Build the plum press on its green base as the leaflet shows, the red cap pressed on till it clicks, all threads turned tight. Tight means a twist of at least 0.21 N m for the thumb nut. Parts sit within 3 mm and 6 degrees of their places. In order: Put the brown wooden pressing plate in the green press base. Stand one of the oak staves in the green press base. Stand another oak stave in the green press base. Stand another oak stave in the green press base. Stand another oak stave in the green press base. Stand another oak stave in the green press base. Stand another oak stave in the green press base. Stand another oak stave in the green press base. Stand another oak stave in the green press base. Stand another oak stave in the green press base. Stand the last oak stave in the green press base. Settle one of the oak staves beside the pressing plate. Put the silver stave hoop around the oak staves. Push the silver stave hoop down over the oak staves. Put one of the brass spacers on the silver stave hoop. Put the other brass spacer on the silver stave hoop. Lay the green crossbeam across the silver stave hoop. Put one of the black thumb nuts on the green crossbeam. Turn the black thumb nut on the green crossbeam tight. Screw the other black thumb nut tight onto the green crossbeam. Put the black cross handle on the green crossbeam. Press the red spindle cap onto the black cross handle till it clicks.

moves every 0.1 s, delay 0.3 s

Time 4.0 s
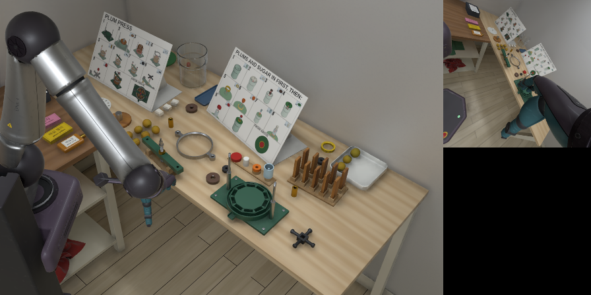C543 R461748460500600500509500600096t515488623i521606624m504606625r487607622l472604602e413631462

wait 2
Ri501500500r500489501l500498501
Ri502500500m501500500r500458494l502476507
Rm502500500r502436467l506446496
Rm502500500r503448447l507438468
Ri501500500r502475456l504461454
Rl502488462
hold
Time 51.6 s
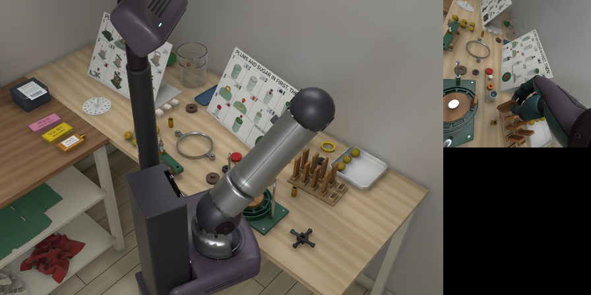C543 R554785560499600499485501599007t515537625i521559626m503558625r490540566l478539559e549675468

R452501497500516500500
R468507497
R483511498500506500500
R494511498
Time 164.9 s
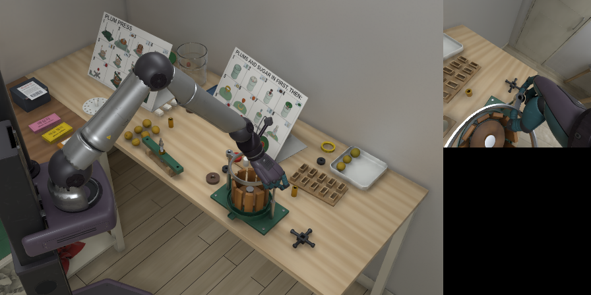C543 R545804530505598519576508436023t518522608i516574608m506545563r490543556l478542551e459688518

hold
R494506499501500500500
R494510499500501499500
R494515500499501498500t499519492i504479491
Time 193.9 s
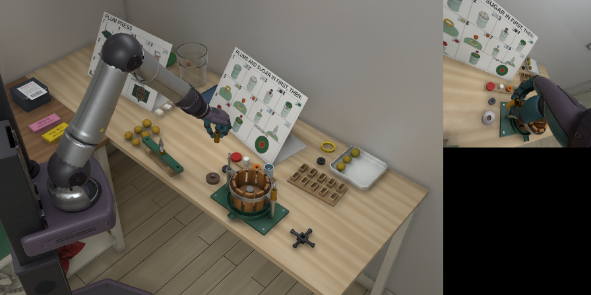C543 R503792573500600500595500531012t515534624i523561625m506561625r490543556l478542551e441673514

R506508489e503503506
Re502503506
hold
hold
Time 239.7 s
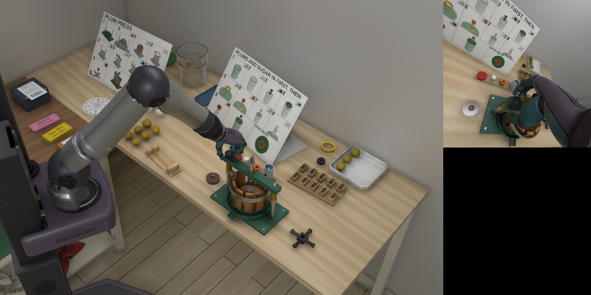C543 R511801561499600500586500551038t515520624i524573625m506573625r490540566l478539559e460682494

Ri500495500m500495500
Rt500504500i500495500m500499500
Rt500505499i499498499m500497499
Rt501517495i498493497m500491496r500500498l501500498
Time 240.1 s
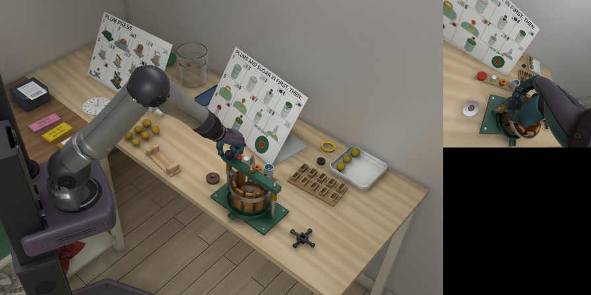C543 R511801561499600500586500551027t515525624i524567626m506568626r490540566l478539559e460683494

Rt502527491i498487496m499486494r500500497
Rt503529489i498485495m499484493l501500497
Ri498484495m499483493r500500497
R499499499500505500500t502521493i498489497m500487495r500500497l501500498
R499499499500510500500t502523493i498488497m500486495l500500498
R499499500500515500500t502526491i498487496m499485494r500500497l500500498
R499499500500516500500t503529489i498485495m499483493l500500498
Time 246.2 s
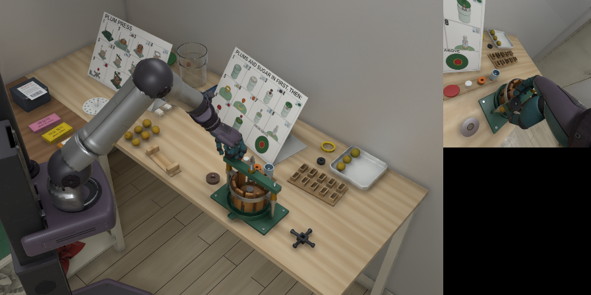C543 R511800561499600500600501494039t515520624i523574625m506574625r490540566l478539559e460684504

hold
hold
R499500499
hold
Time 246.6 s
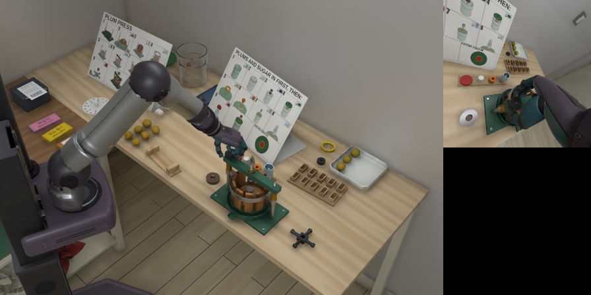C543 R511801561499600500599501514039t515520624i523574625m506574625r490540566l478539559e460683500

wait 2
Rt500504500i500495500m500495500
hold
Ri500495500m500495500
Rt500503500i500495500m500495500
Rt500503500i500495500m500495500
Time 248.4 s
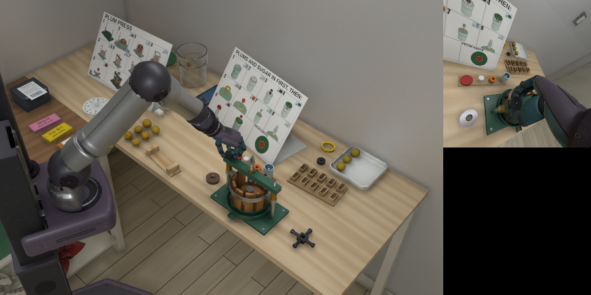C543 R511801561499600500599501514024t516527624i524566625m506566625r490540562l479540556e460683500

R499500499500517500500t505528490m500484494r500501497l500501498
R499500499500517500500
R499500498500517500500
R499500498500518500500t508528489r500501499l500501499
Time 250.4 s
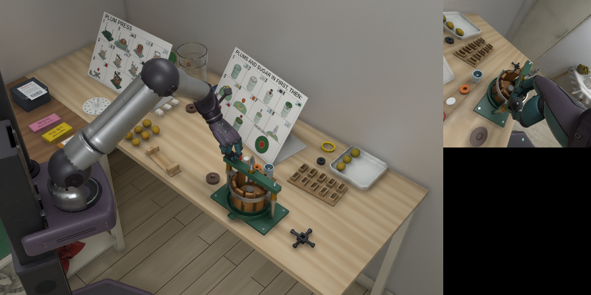C543 R511801562500600500574500433022t512528623i525563625m506568625r490543556l478542551e464692516

Rt488509496
Rt492501500m500489495
R492498497t492494503i499497498m500493497r500499502l501499501
R492497497500500501500t491480508i500508501m500503500r500498506l501498505
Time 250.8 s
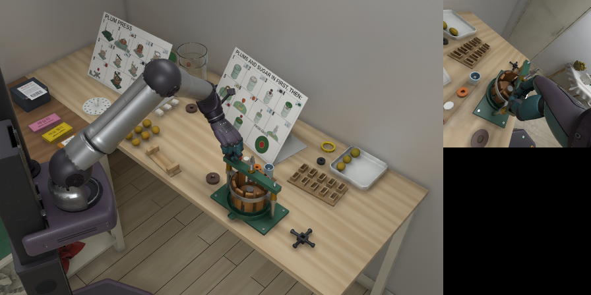C543 R513801562500600500572500430000t529551616i523558624m506564624r490543556l478542551e464692516

R492497497500494501500t491473508i501515502m501509501
R492497498500488501500t490470508i501515502m500510501
R493499499500483501500t485464508m500508501r500500502
R493501500500480501500t481461507i500503500m500503500r500500502l500500502
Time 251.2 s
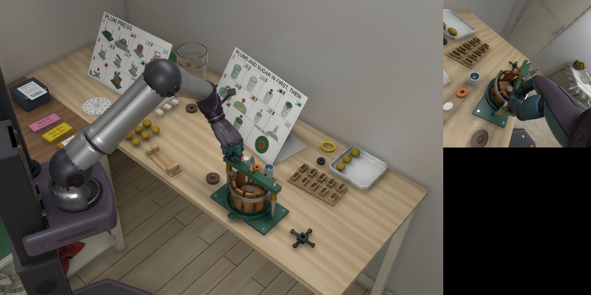C543 R513801561500600500571500430000t531549616i523562624m506565624r490541560l479540554e464692516

R494504498500479500500t480463504
R500499499501477499500t490493500r500500502
R501498499501468500500t499508500r500500502l500500502
R500498499500456500500t503514500r500500502
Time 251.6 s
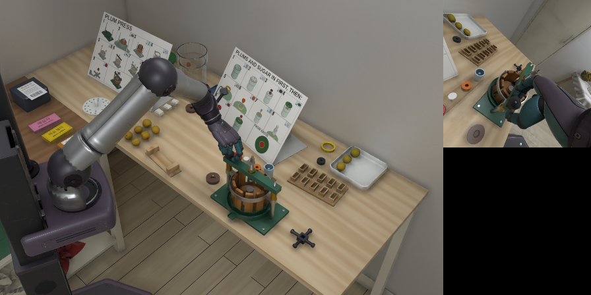C543 R510801561500600500584500446050t515509625i524574626m506574625r490541563l479540557e462689513

R500498499500447500500
R499499499500442500500l500499501
R498499499501440500500t501502500
R498499498501442500500
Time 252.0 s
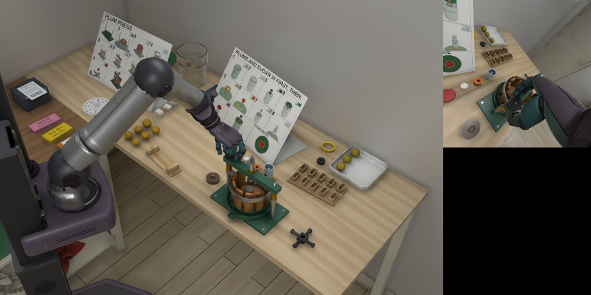C543 R511800561500600500599500484041t514518624i524574626m506574625r490541565l478540559e461685506

R498500498501457500500
R498502498
hold
hold
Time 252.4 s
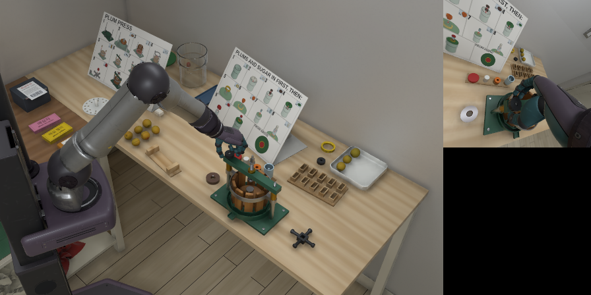C543 R511801561499600499590501543040t515520624i524574626m506574625r490541566l478539560e460682495

hold
hold
Rt500505500i500494500m500495500
hold
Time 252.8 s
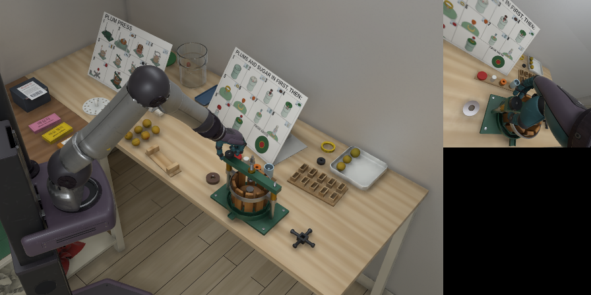C543 R511801561499600500586501551040t515520624i524574626m506574625r490541566l478539560e460683494

Ri500494500m500495500
Rt500504500i500494500m500495500
Rt500504500i500499500m500495500
Rt500504500m500499500
Rt501506499i499495499m500497499
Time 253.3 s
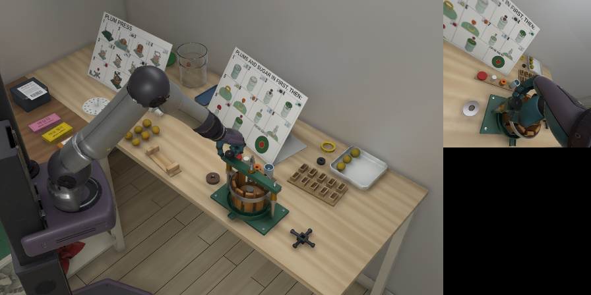C543 R511801561499600500586501551030t515524624i524568626m506569625r490541566l478539560e460683494

Rt502517495i499488497m500492496r500500498l501500498
Rt502521493i498486496m500488495r500500497
Rt502521493l501501497
Rt503524492i498486496m499487495r500500497
R499499499500505500500t504526490i498485495m499486494r500500497l501500497
R499499499500510500500t504529489i498484495m499485494l500500498e502502502
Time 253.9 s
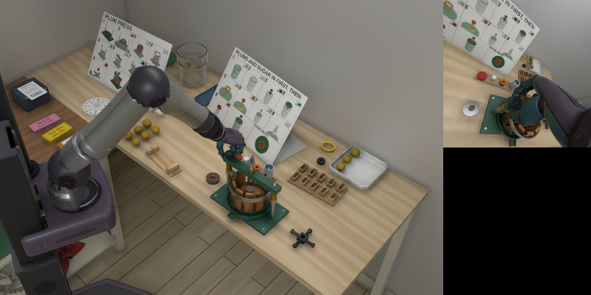C543 R511801561499600500586500551025t514527624i524566626m507567625r490540563l479539558e460683494

R499499499500515500500r500500497l500500498
R499499499500517500500l500500498
R499500499500518500500t507529489m499484493r500501497l500501498
R500500498500518500500
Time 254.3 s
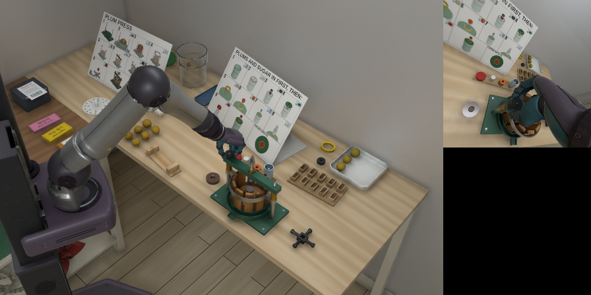C543 R511801562500600500590500544024t513527624i525565625m507568625r490540560l479540555e460683494

R500500498500518500500t508529489m498482493l500501498
R500500497500518500500i497487495r499501498
R500500497499518500500
R500500496499518501500
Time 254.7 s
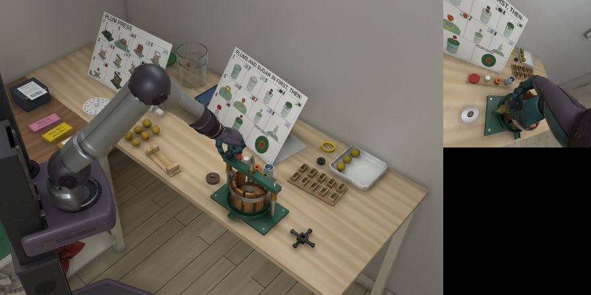C543 R511801562500600501596500527024t512528624i525563625m508569625r491541557l479541553e460683498

R500500495499519501500t511529489i498489496m497481492r500501499l500501499
R500500494499519501500
R500500494499519501500
R500500495500519500500
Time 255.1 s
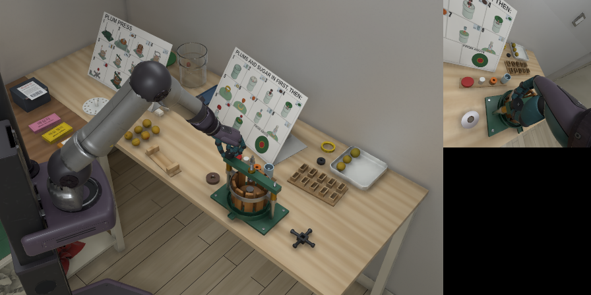C543 R511801563500600501600500510023t510528624i524562625m508569626r490542556l478541551e460684501

R500500496500519500500t513528489i497488496
R500500496500519500500
R500500496499519501500
R500500495499519501500
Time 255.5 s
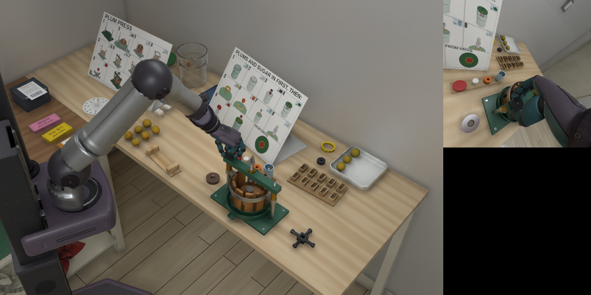C543 R511801562500600501600500491022t510529623i525563625m506569625r490543555l478542551e461685505

R499500494499519501500t506526490m499481492
R498500493499519500500t498520492m499480491
R498500492499519500500
R497499492499519501500t493515494i498492497m500485495
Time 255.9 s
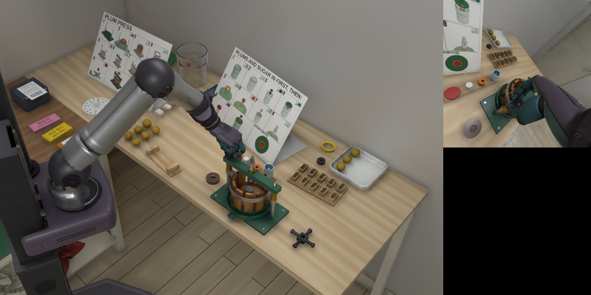C543 R511801563500600501596500472014t524535622i524559624m506568625r490543555l478542551e462687508

R496499492499519501500t494518493i498490497m500482494
R496500491499519501500
R496500491499519501500t495519492i498489496m499480493
R496500491499519501500t495520491m498479493
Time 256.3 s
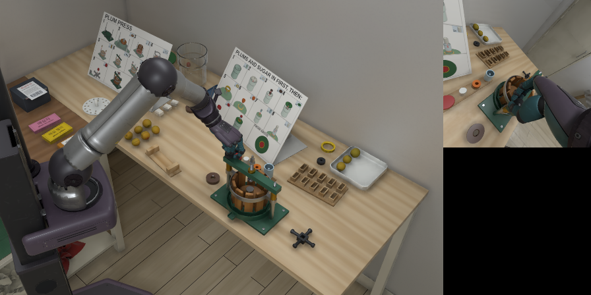C543 R512801564500600501589500455008t524539621i524557624m507568626r490543555l478542551e463689511

R495501491499519501500
R495501491499518501500
R494501490499514501500
Rt495515493i498492497m498479492
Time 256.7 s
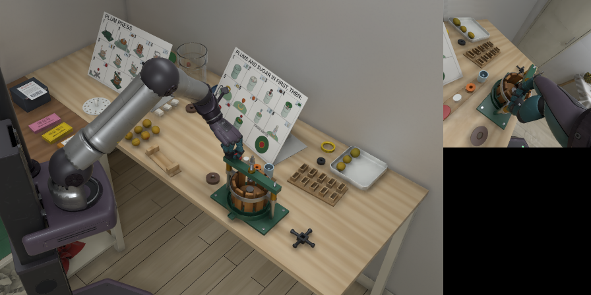C543 R512801564501600501579500439008t523539622i524554623m507569627r490543555l478542551e464691514

hold
hold
hold
Rt496512495i498492497m499484494
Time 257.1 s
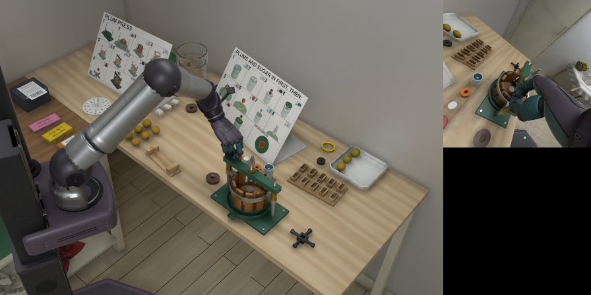C543 R513801563501600501572500431000t524545620i524553624m507567627r490543555l478542551e464692516

Rt498504498i499497499m500494498
Rt499499500i500501500m500501500
Rt498496500i500502499m499503499
Rt497494501i500503499m499504499
R495502495t490479504i499513500m499511499r500500503l500498504
Rt488472505i498516500m499508499r500499504l500499503
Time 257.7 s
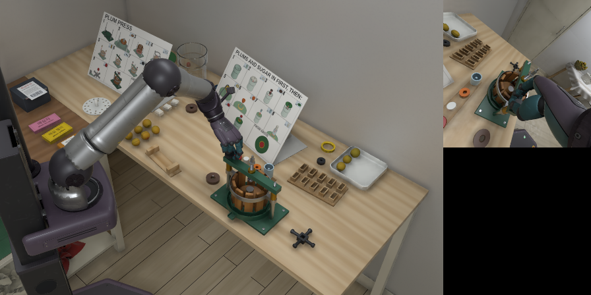C543 R512801563501600501572500430004t529545620i525558625m508569627r490543555l478542551e464692516

Rt486470504i498516500m499502499r500498507l501498506
Rt484479500i498507500m500497499r500499504
Rt493497500i499500500r500500504l500500503
R500500500500499500500t498506501i500497501m500497500r500500503l500500502
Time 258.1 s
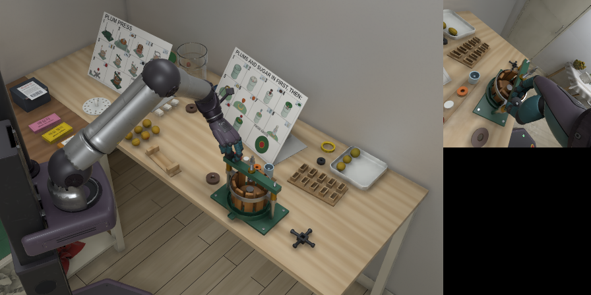C543 R511801561500600500571500430037t522523624i524572625m506578626r490542559l478541554e464692516

R499499499500494500500t503509501r500500502l500500502
R499498499500489500500i501498500r500500502l501499502
R499498499501484500500r500500502
R500498499501482500500m500501500
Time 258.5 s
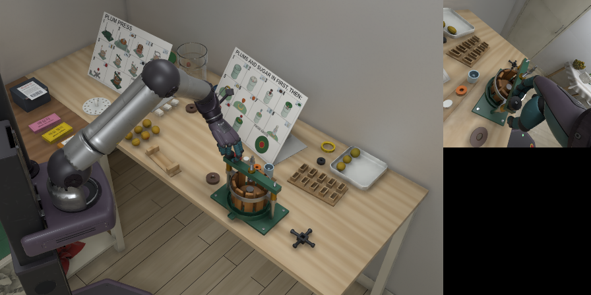C543 R511801561500600500572500430044t513516624i523575625m506574625r490541564l478540558e464692516

R499498498500481500500r500499501
R499497498500479500500
R499497498500470500500
R499498499500459500500
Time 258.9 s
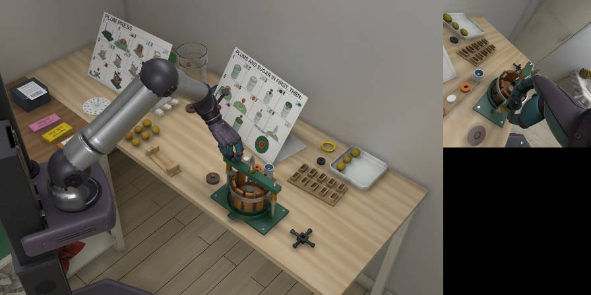C543 R511801562500600500580500441039t515519625i524574625m506573625r490541566l479539559e463690514

R499499499501450500500
R499499499501448500500
R498501498501461500500
R498502498500477500500
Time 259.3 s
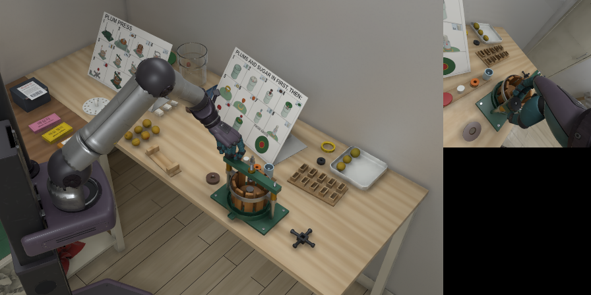C543 R511800561500600500594500467040t515519625i524574625m506574625r490540566l479539560e462687509

hold
R499501499
hold
hold
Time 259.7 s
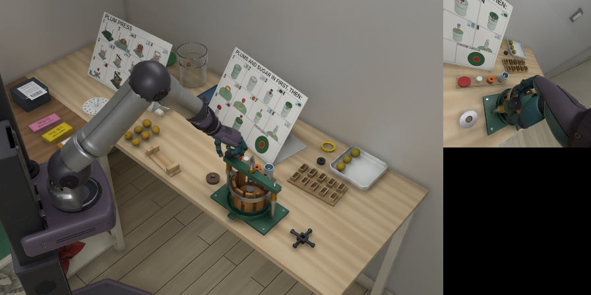C543 R511801561500600500599500513040t515519625i524574625m506574625r490540566l479539560e460683500

R500500499
hold
Rt500506500i500496500m500495500
hold
Ri500496500m500495500
Rt500505500i500496500m500495500
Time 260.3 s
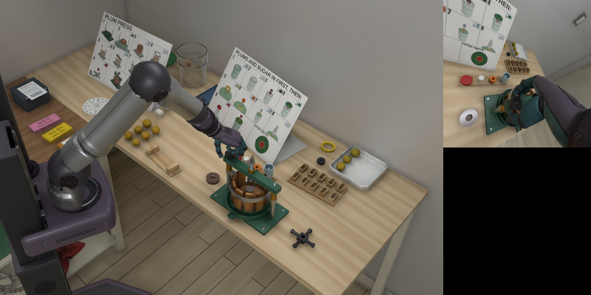C543 R511801561500600500599500515039t515519625i524573625m506574625r490540566l479539560e460683500

Rt500505500i500496500m500495500
Rt500500499i500496500m500495500
Rt500502499i499500500m500499500
Rt501513497i499495499m500495498r500500499l500500499
Rt502525493i498490497m500490496r500500497l500500497
